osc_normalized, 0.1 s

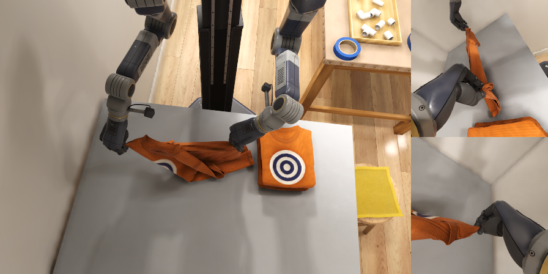R 333 -359 931, -1 0 -100, 89 -45 -1, 0, tips 14 73 108, 20 46 121, 5 36 119, -13 47 122, -27 49 110. L 329 32 929, -1 0 -100, -10 99 0, 1, tips 14 -34 124, 21 -50 126, 3 -50 126, -11 -43 120, -27 -49 109. Base. Camera 716 -99 1890, -39 1 -92, 7 100 -1

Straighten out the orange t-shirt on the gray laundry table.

[-0.004, -0.001, 0.001, 0.000, 0.000, 0.000, 1.00, 0.000, 0.000, 0.000, 0.000, 0.000, 0.000, 0.000, 0.000, 0.000, 0.000, 0.000, 0.000, 0.000, 0.000, 0.000, -0.004, -0.001, 0.002, 0.000, 0.000, 0.000, 1.00, 0.000, 0.000, 0.000, 0.000, 0.000, 0.000, 0.000, 0.000, 0.000, 0.000, 0.000, 0.000, 0.000, 0.000, 0.000, -0.107, 0.021, -0.024]
